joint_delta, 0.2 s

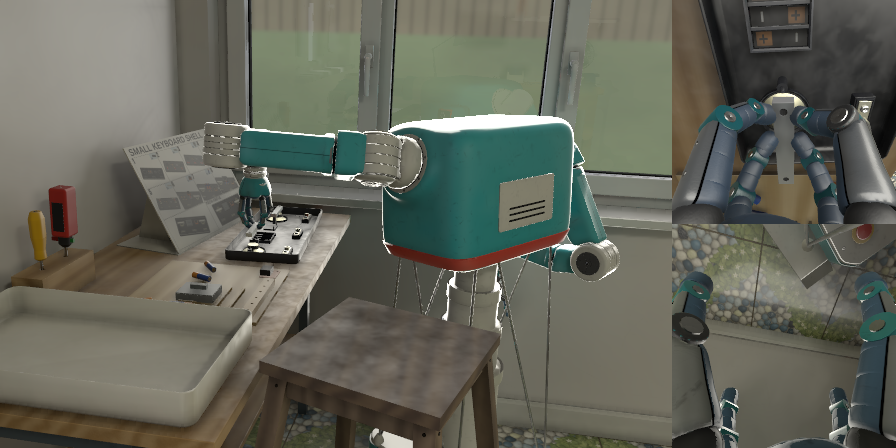R joints -31 6 -16 132 0 -97 0, 152 -253 553, -2 2 -100, 99 13 -2, 126, tips 0 -73 123, 72 0 123, 0 72 123, -72 0 123. L joints 80 66 -75 99 -88 82 -44, 492 297 804, 0 0 -100, -5 -100 0, 18, tips 0 15 122, 17 0 123, 0 -16 123, -18 0 123. Torso joints 316. Base. Camera -889 1157 1291, 74 -61 -29, -63 -78 3

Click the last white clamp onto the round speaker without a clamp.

L488495496496490488498485t500475482i466501475m499534471r535501473 B500500500
